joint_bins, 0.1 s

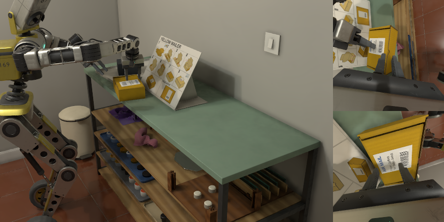R joints 97 18 -100 68 -71 74 -46, 541 -41 95, 0 26 -97, -100 -5 -1, 55. L joints 62 17 -65 130 -144 104 169, 393 -20 134, 59 -29 -75, -77 5 -63, 18. Torso joints 351. Base. Camera 337 -1935 751, 18 89 -41, 98 -21 -3

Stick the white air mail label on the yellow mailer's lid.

139 127 118 153 114 129 155 220 123 152 148 137 153 113 113 116 127 128 128 128
